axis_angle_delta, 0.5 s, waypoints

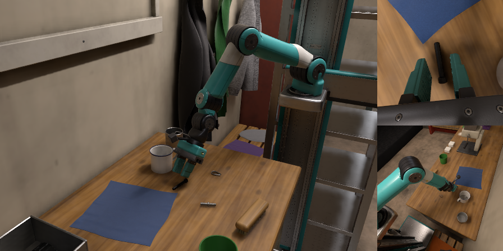R 731 -398 54, 57 -16 -81, -27 -96 0, 30. Camera 1586 52 671, -81 -41 -42, -45 89 2

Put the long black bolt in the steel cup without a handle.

position: -0.9 0.7 -2.8
